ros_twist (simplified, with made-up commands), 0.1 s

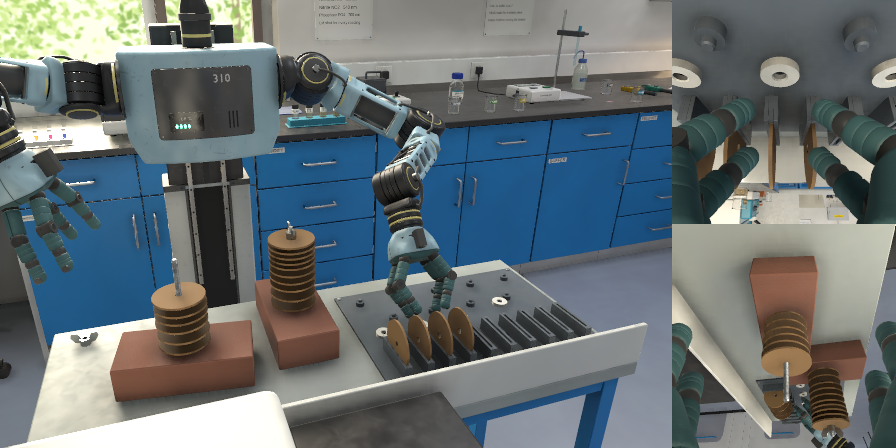R 522 -231 224, 7 37 -93, -99 17 0, 112, tips 19 -66 131, 19 66 131, -19 66 131, -19 -66 131. L 558 298 49, 64 0 -77, 0 100 0, 35, tips 18 25 131, 19 -26 131, -19 -25 131, -19 25 131. Base. Camera 1255 -88 534, -87 28 -39, 31 95 0

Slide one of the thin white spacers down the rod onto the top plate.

right_twist: {linear: {x: 0.000, y: 0.000, z: 0.000}, angular: {x: 0.00, y: 0.00, z: 0.00}}
right_gripper: {position: 0.112}
right_thumb: {thumb_x: 0.000, thumb_y: 0.000, thumb_z: 0.000}
right_index: {index_x: 0.000, index_y: 0.000, index_z: 0.000}
right_middle: {middle_x: 0.000, middle_y: 0.000, middle_z: 0.000}
right_ring: {ring_x: 0.000, ring_y: 0.000, ring_z: 0.000}
left_twist: {linear: {x: -0.001, y: -0.003, z: -0.028}, angular: {x: 0.00, y: 0.00, z: 0.00}}
left_gripper: {position: 0.035}
left_thumb: {thumb_x: 0.000, thumb_y: 0.000, thumb_z: 0.000}
left_index: {index_x: 0.000, index_y: 0.000, index_z: 0.000}
left_middle: {middle_x: 0.000, middle_y: 0.000, middle_z: 0.000}
left_ring: {ring_x: 0.000, ring_y: 0.000, ring_z: 0.000}
cmd_vel: {linear: {x: 0.000, y: 0.000}, angular: {z: 0.00}}
